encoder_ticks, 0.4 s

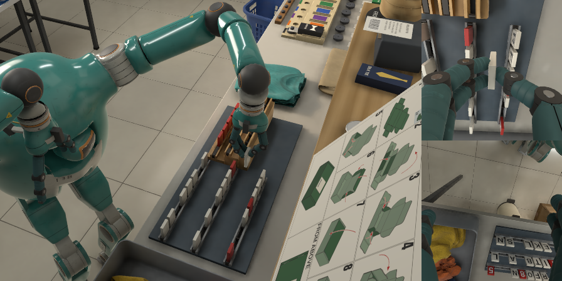R joints 137 67 -60 125 131 -100 -29, 304 -109 250, -1 1 -100, -59 81 1, 126, tips 0 -75 146, 12 74 147, -12 74 147. L joints 135 84 -99 96 -68 90 60, 516 315 152, 0 0 -100, 93 38 0, 2, tips 0 11 145, 12 -9 147, -12 -9 147. Torso joints 389. Camera 992 -318 963, -50 51 -70, 72 70 0
3610,2811,1362,3472,3543,907,1714,126,0,-75,146,12,74,147,-12,74,147,3590,3009,921,3145,1269,3069,2728,2,0,11,145,12,-9,147,-12,-9,147,389

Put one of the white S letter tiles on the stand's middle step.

3610,2811,1362,3472,3543,906,1715,126,0,-75,146,12,74,147,-12,74,147,3580,3193,934,3239,1243,3115,2648,0,0,-4,138,12,4,142,-12,5,141,389
